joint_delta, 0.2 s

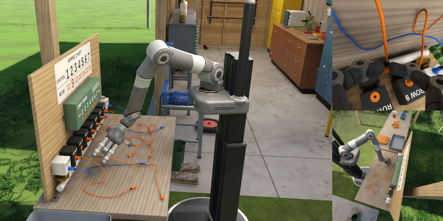R joints -31 62 -24 113 -16 -49 -7, 677 151 95, 62 29 -73, 6 91 41, 6, tips 0 -18 158, 30 97 175, 0 12 161, -30 102 173. Torso joints 942. Base. Camera 589 1739 1005, -15 -91 -38, -99 15 3

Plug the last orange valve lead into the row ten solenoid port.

R546484527520521453535494t500514491i500499500m500477484r500496502 B500500500
